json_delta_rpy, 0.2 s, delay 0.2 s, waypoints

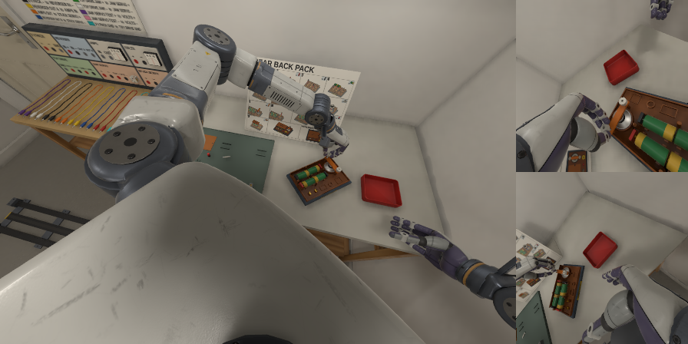R 443 -135 146, -18 89 -41, 79 -11 -60, 96, tips 15 -12 123, 21 106 124, 4 106 125, -13 107 122, -28 104 102. L 572 149 80, 1 1 -100, -68 73 0, 9, tips 14 -33 124, 24 -57 125, 6 -58 126, -10 -43 56, -22 -42 51. Base. Head 47 60. Camera 95 49 634, 33 36 -87, 74 -68 0

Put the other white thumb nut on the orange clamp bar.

{"right": {"position": {"x": 0.2, "y": 0.8, "z": 0.1}, "thumb": {"thumb_x": -0.1, "thumb_y": 0.1, "thumb_z": 0.0}, "index": {"index_x": 0.0, "index_y": -0.1, "index_z": 0.0}, "ring": {"ring_x": 0.0, "ring_y": -0.1, "ring_z": 0.0}, "little": {"little_x": 0.0, "little_y": -0.1, "little_z": 0.0}}, "left": {"position": {"x": 0.0, "y": 0.3, "z": -9.9}, "rotation": {"roll": 0.1, "pitch": 0.0, "yaw": 0.0}, "grip": 0.00, "thumb": {"thumb_x": 0.1, "thumb_y": -12.9, "thumb_z": -3.9}, "index": {"index_x": -1.7, "index_y": 5.9, "index_z": -1.4}, "middle": {"middle_x": 0.0, "middle_y": 8.2, "middle_z": -4.5}, "ring": {"ring_x": -0.2, "ring_y": -0.3, "ring_z": -0.3}, "little": {"little_x": 0.7, "little_y": 0.7, "little_z": 0.2}}}
